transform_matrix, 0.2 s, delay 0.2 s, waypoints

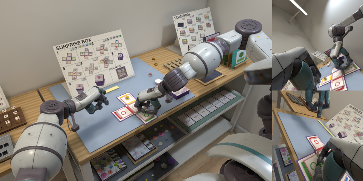R 639 65 834, 3 0 -100, 84 54 2, 5, tips 24 39 133, 27 73 136, 9 55 86. L 720 248 936, 16 -65 -74, -17 72 -67, 0, tips 29 -54 100, 26 -60 154, 9 -55 93. Base. Camera 67 549 1548, 64 -47 -61, -59 -81 0
right matrix: -0.541 0.840 0.025 0.639 0.841 0.542 -0.001 0.065 -0.014 0.021 -1.000 0.834; gripper: 0.005; thumb: 0.024 0.039 0.133; index: 0.027 0.073 0.136; middle: 0.009 0.055 0.086
left matrix: -0.973 -0.169 0.159 0.720 -0.232 0.725 -0.649 0.248 -0.005 -0.668 -0.744 0.936; gripper: 0.000; thumb: 0.029 -0.054 0.100; index: 0.026 -0.060 0.154; middle: 0.009 -0.055 0.093
base: 0.000 0.000 0.000

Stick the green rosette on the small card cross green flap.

right matrix: -0.542 0.840 0.024 0.639 0.841 0.542 0.000 0.065 -0.013 0.020 -1.000 0.834; gripper: 0.002; thumb: 0.024 0.040 0.133; index: 0.027 0.071 0.134
left matrix: -0.988 -0.108 0.111 0.730 -0.155 0.706 -0.691 0.150 -0.004 -0.699 -0.715 0.861; thumb: 0.029 -0.054 0.099
